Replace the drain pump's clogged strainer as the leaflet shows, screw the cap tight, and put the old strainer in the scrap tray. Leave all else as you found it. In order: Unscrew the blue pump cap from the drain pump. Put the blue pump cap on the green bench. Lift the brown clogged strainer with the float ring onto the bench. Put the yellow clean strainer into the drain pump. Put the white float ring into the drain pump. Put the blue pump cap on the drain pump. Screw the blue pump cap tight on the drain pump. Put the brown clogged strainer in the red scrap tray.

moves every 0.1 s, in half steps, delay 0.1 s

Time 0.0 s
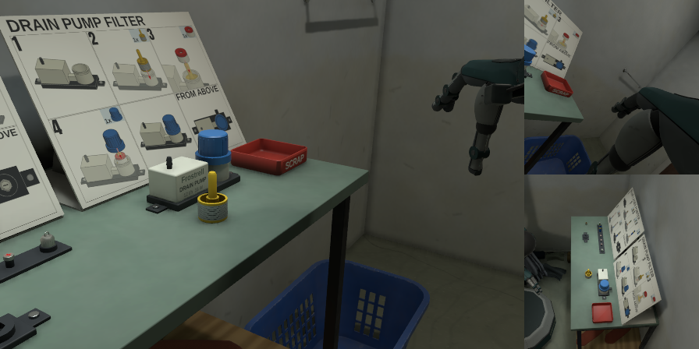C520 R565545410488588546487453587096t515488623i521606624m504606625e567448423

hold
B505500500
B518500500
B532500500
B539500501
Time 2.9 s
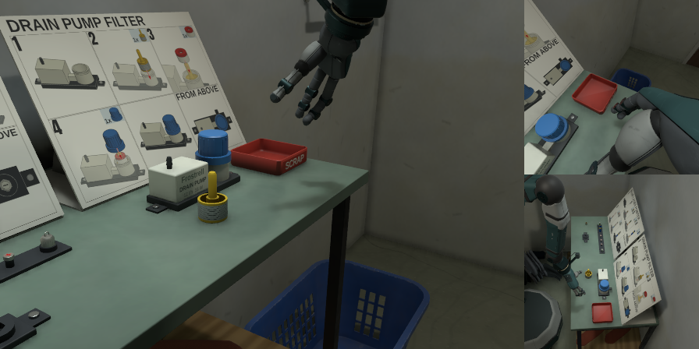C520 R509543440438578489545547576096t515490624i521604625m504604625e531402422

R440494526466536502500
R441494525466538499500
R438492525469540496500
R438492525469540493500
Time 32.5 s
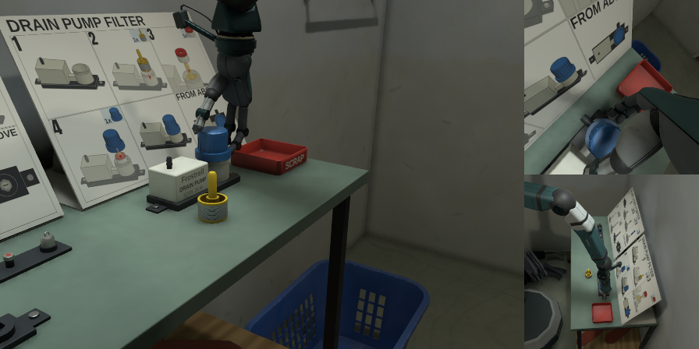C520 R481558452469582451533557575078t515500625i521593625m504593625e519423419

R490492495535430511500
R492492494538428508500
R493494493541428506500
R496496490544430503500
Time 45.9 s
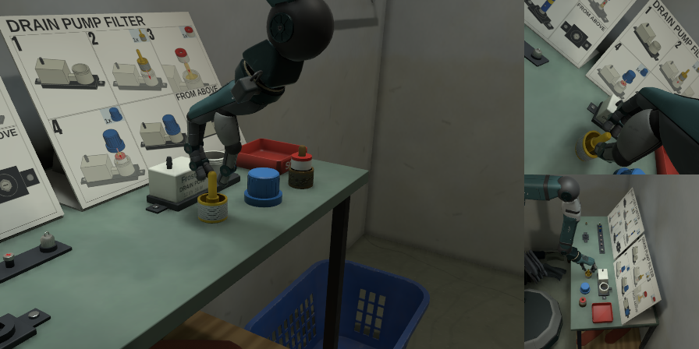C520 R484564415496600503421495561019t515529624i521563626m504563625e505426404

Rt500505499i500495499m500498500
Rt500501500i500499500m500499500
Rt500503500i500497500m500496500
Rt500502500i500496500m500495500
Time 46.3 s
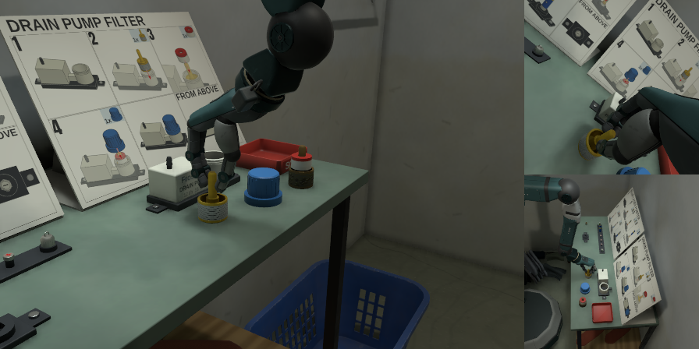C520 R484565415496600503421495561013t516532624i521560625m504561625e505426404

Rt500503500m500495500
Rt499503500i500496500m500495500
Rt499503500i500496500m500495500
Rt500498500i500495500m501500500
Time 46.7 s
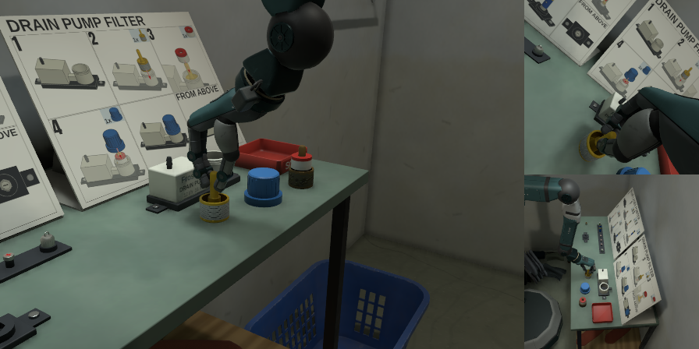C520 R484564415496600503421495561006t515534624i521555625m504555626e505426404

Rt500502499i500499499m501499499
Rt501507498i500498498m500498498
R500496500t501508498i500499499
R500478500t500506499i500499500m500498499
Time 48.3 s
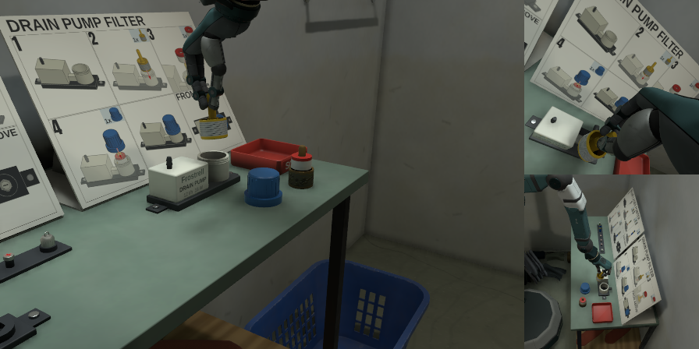C520 R480543446509599490432513573003t516536624i521553625m504555626e517404413

R499540531497504497500
R501528510
Rt499506498
Rt499505499i500498500
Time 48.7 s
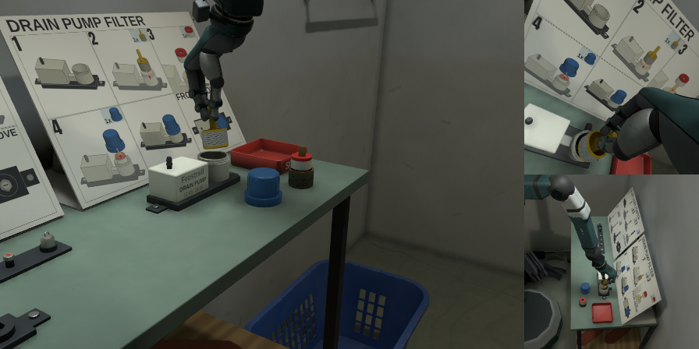C520 R480549451511599488435516574003t516536624i521553625m504555626e517410415

R503500500
Ri500498499
hold
R499504499500498500500
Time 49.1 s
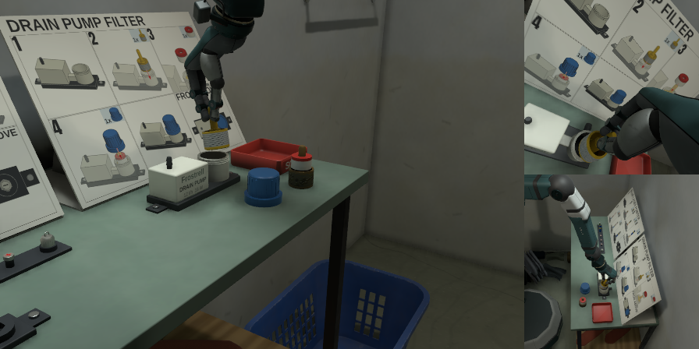C520 R480549451511599488435516574003t516536625i521552625m504555626e517410415

R493512498500496497500
R492516497500494497500
R494516500
R497510503501500501500
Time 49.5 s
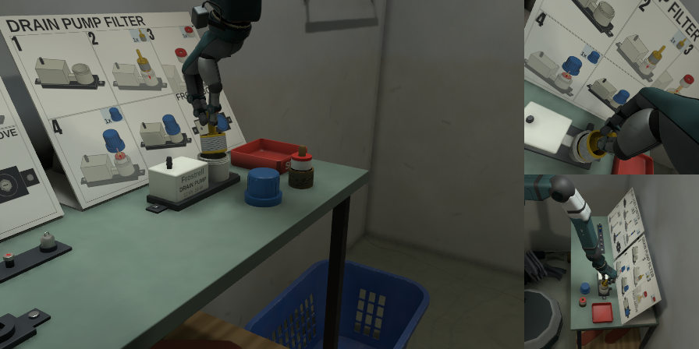C520 R479552451512599488433517572003t516536625i521553625m504555626e516413415

R498506504503500503500
R499506501505500506500
R500508497508500509500
R506512492512500510500
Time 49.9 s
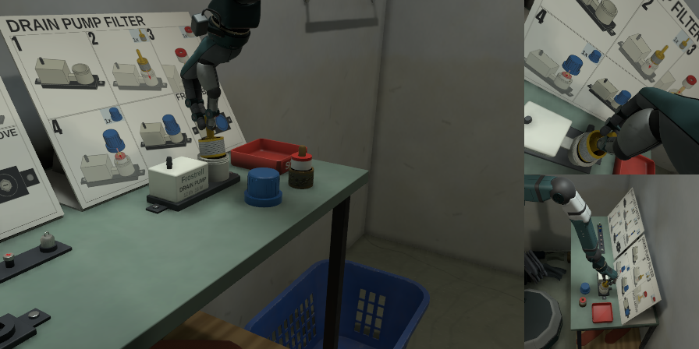C520 R478553452510599491432513573003t516536625i521553625m504555626e516415415

R510516490516500515500
R512522489518500516500
R510528488516500515500
R507530490512500510500
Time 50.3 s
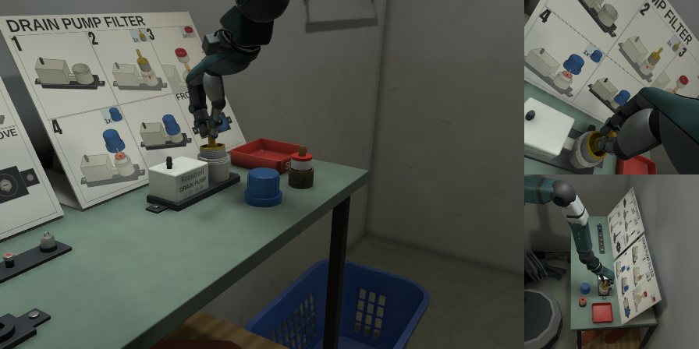C520 R480557450500600502432498573003t516536625i521553625m504555626e516420416

R504528496
R501518499
R500508500
hold
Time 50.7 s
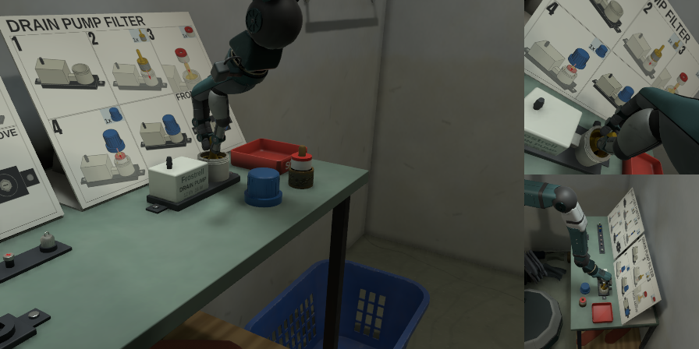C520 R480561449496600506432493573003t516536625i521553625m504555626e515424416

R501502499500500500500t499507498
Rm501495497
R500502500t499508497
Rt499504499i500499500m500497499
R500500500t500499500i500499500m499500500
Rt500497500i500502500m500502500
R500498500t500496500i500504500m500504500
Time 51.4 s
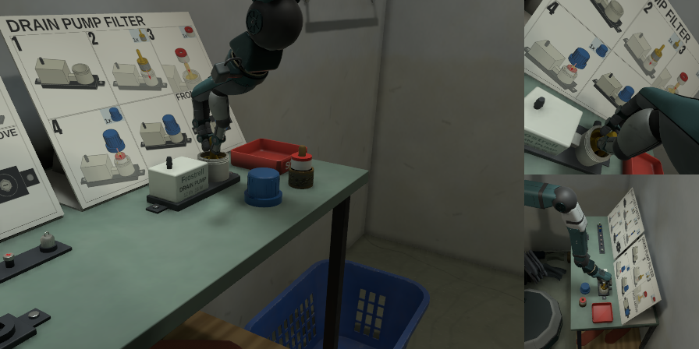C520 R480561449496600506432493573004t516535625i521553625m503556626e515424416

R500488500t500490500i500512500m500513500
R500470500t500479500i500524500m500517499
R508454500500502500500i500522500m500520499
R523446501499504499500t499489500
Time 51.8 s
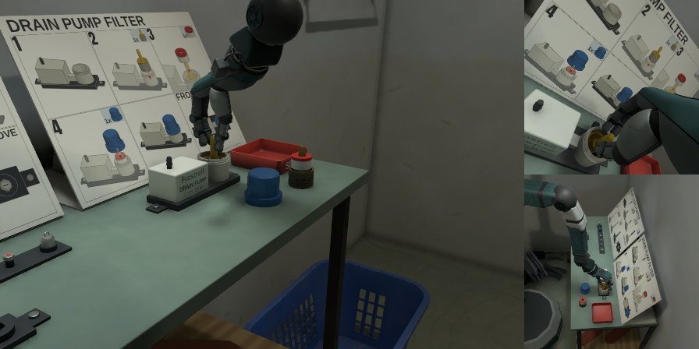C520 R481558449496600506432493573036t516520625i521571625m504571625e516419416

R545456502499508499500
R571474502496514498500i500502500m500502500
R590490503494518497500
R599498503494520497500
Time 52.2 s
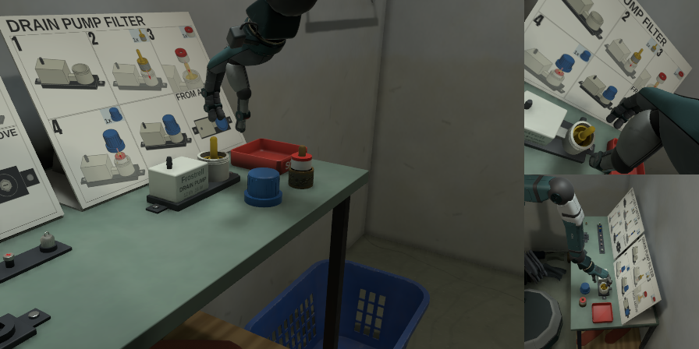C520 R492550449497600505438495578052t515513625i521580625m504581625e522411419

R599504503494520497500
R599510503494522497500
R583520504496518498500
R556532505499512499500
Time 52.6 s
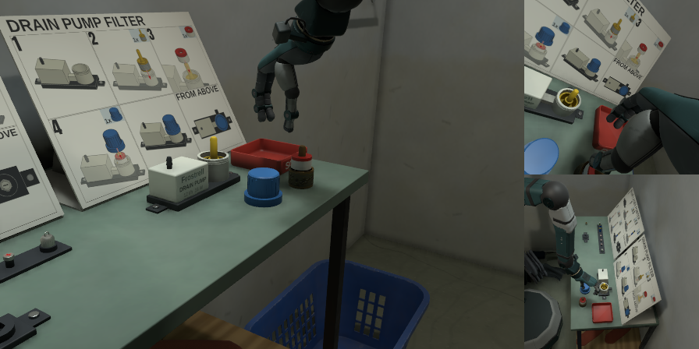C520 R512551450499600501450499587052t515513625i521580625m504581625e531411425

R530530502499506499500
R513516502
hold
hold
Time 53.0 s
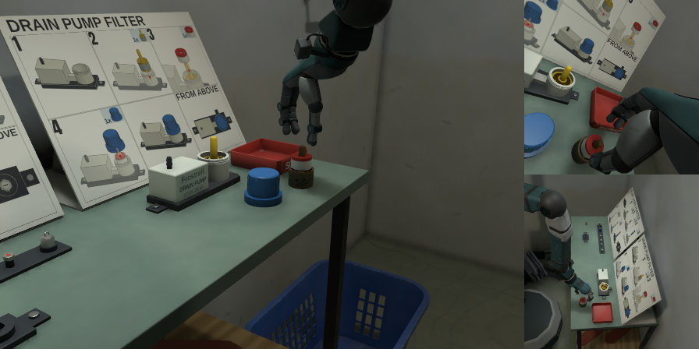C520 R517556450500600500453500589052t515513625i521580625m504581625e533415427

hold
hold
R500520500t500506499i500495500m500495500
R500540500
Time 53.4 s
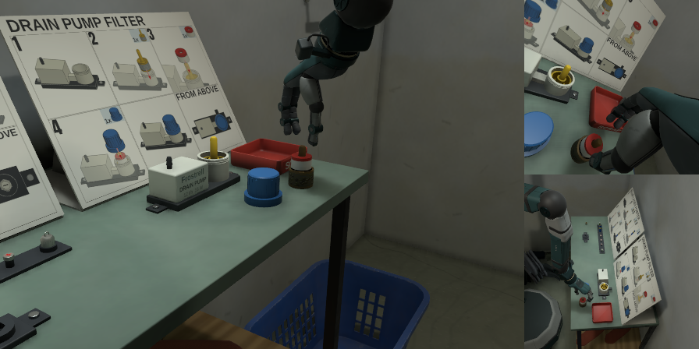C520 R517557450500600500453500589050t515515625i521579625m504580625e533416427

R500548500t500505500i500495500m500495500
R500542500t500503500i500496500m500496500
R500528500i500498500m500499500
Rt500502500i500498500m500498500
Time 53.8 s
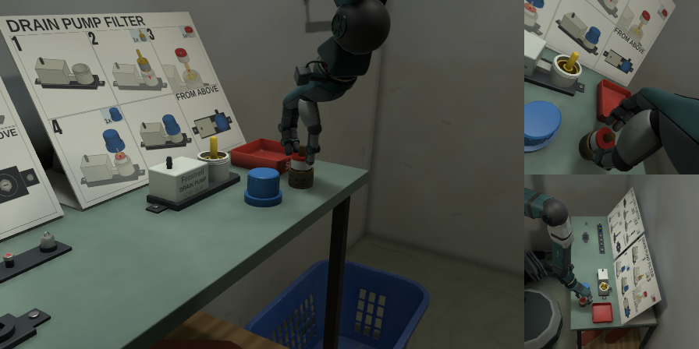C520 R517566450500600500453500588039t515520624i521573625m504574625e533425428

Rt500503500i500498500
Rt500499500i500501500m501500500
Rt500503500i500498500m500499500
Rt500504500i500496500m500496500
hold
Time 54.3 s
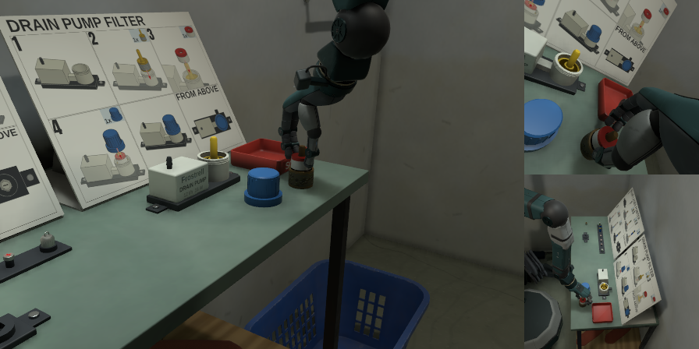C520 R517566450500600500453500588033t515523624i521571625m504572625e533425428

Rt500504500i500496500m500496500
Rt500504500i500496500m500496500
Rt500499500i500501500m500496500
Rt500502500i500499500m501500500
Rt500507498i500496499m500500499
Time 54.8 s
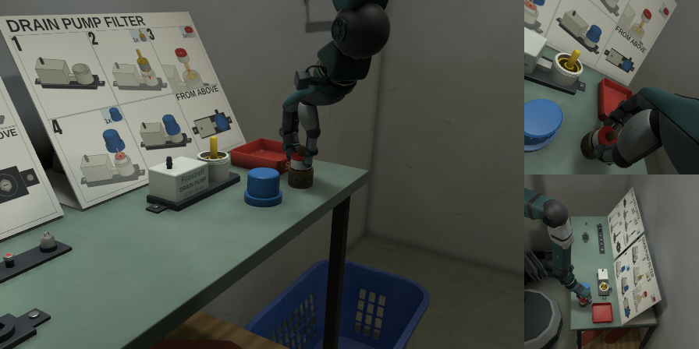C520 R517566450500600500453500588029t515524625i521568625m504568625e533425428

Rt501510498i500495499m500499499
Rt500506498i500496499
R500496500t500506499i499495499m500497499
R500480500
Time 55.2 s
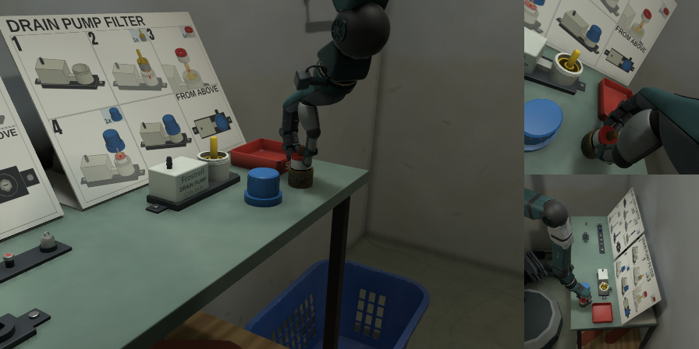C520 R517566450500600500453500588027t515526624i521568625m504569625e533425428

R500460500
R500446500t501507499
R500440500
R490442501500498500500
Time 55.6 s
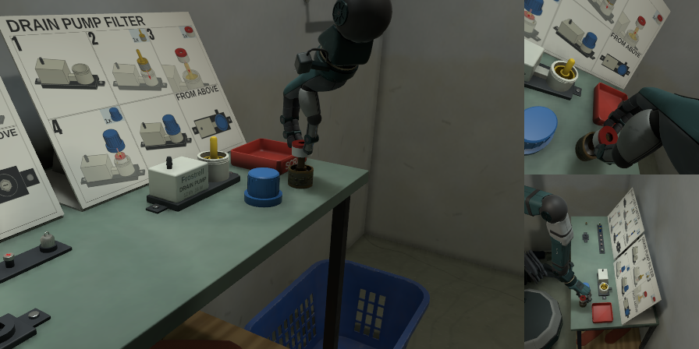C520 R517557450500600500453500588027t515526624i521567625m504568625e533415427

R475450499500494500500t501508498i500495499
R448468500500490500500
R422484499500484500500
R405496498499480499500
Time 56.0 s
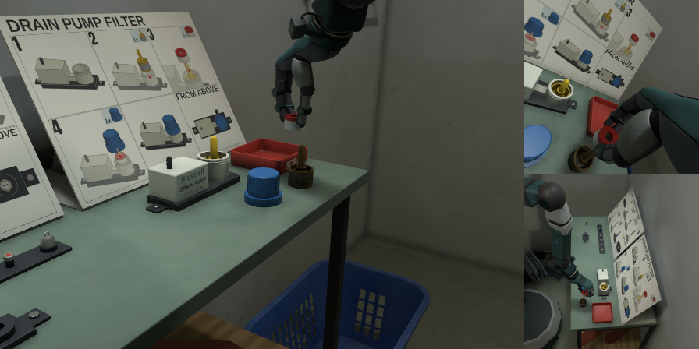C520 R510548450500600500449499586027t515526624i521567625m504568625e529408423

R398498499499480499500
R397498498500482500500t500509498i500494498m500497499
R404500497501484501500
R425510496500488500500
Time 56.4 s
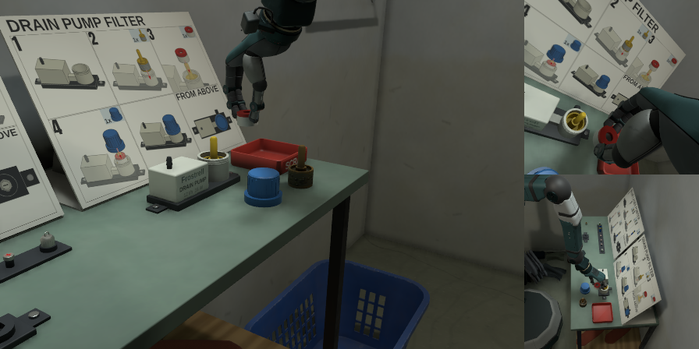C520 R489548450500600500437500578026t515526624i521567625m504568625e520409417

R451516497500492500500
R476512498
hold
hold
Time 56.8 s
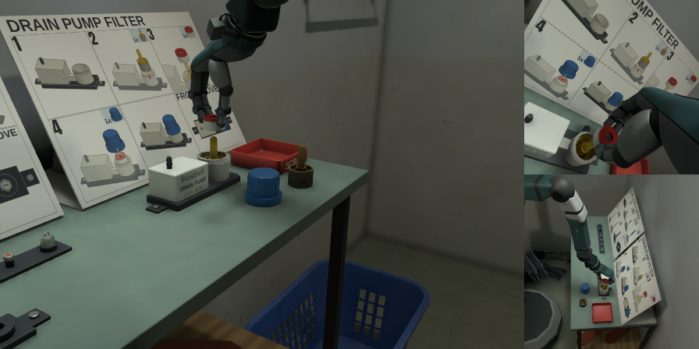C520 R481551450500600500433500575026t515526624i521567625m504568625e517412415

hold
R499510499
R500520497
R500524497
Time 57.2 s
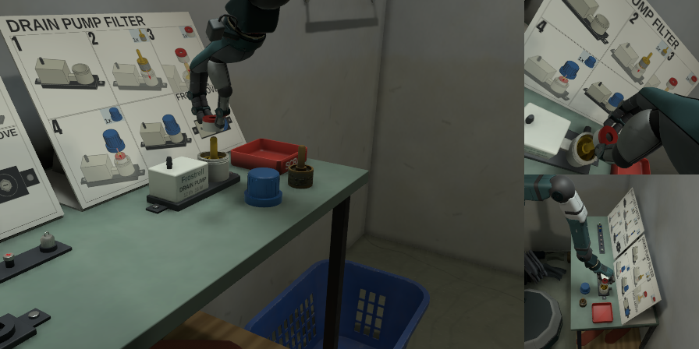C520 R481552449500600500433500575026t515526624i521567625m504568625e516414415

R501526499500500500500
R500530500
R500536500
R500534500
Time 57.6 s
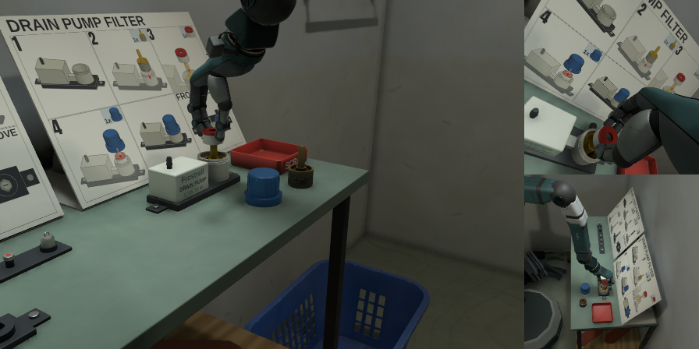C520 R481558449500600500433500574026t515526624i521567625m504568625e516420416

R500528500
R500516500
hold
hold
